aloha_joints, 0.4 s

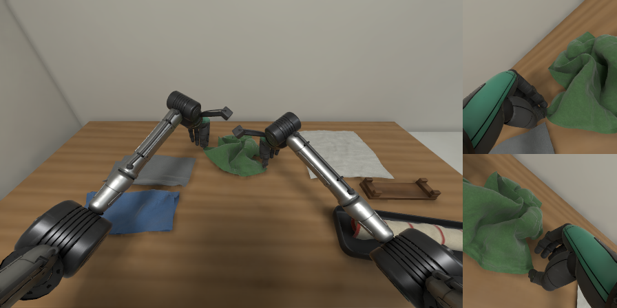R joints 46 20 -38 93 16 -85 40, 594 -111 908, 0 -1 -100, 100 -7 0, 29, tips 15 25 124, 21 69 125, 4 69 126, -13 69 122, -28 72 109. L joints 56 13 -36 77 20 -79 27, 649 93 935, 0 0 -100, -100 7 0, 0, tips 13 -40 124, 19 -52 126, 4 -45 124, -13 -47 122, -28 -49 109. Torso joints 274. Base. Head 0 35. Camera 129 0 1336, 76 0 -65, 0 -100 0
[0.971, 0.229, -0.632, 1.341, 0.355, -1.385, 0.478, 0.00, 0.013, -0.040, 0.124, 0.019, -0.052, 0.126, 0.004, -0.045, 0.124, -0.013, -0.047, 0.122, -0.028, -0.049, 0.109, 0.805, 0.345, -0.664, 1.616, 0.273, -1.484, 0.700, 0.30, 0.015, 0.025, 0.124, 0.021, 0.069, 0.125, 0.004, 0.069, 0.126, -0.013, 0.069, 0.122, -0.028, 0.072, 0.109, 0.274, 0.000, 0.000, 0.000, 0.000, 0.618]

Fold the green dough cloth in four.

[0.971, 0.229, -0.632, 1.340, 0.355, -1.385, 0.478, 0.00, 0.018, -0.062, 0.115, 0.020, -0.035, 0.119, 0.004, -0.041, 0.122, -0.013, -0.047, 0.122, -0.028, -0.049, 0.109, 0.794, 0.330, -0.678, 1.578, 0.253, -1.442, 0.706, 0.31, 0.015, 0.024, 0.124, 0.021, 0.069, 0.125, 0.004, 0.069, 0.126, -0.013, 0.069, 0.122, -0.028, 0.072, 0.109, 0.274, 0.000, 0.000, 0.000, 0.002, 0.618]
